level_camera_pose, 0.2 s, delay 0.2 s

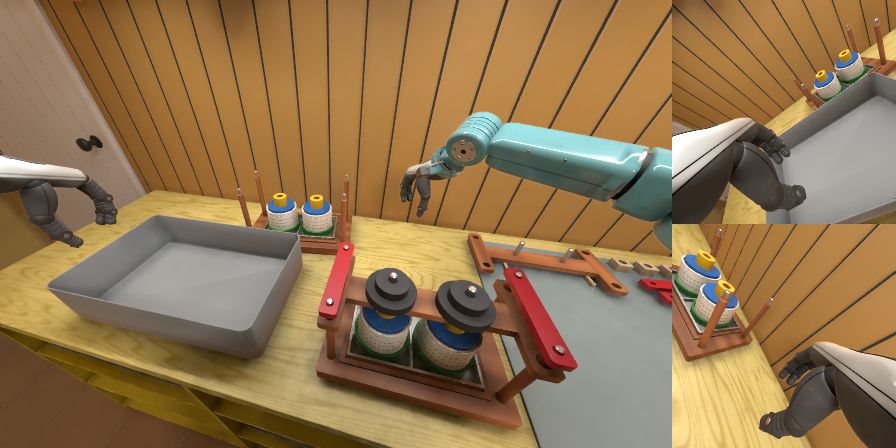R 200 300 501, 1 100 3, -23 -3 97, 56, tips 15 12 125, 21 82 126, 4 82 125. L -409 224 298, 0 100 1, 1 1 -100, 44, tips 15 -18 124, 21 -77 125, 4 -77 125. Base. Head -8 36. Camera 479, 0 59 81, 100 0 0
R550575375501600503477497597056t500500500i500500500m500500500 L398556325500600501501501400044t500500500i500500500m500500500 B500500500 E500500

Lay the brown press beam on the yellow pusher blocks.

R575582372502600502490498600065t500495500i500504500m500504500
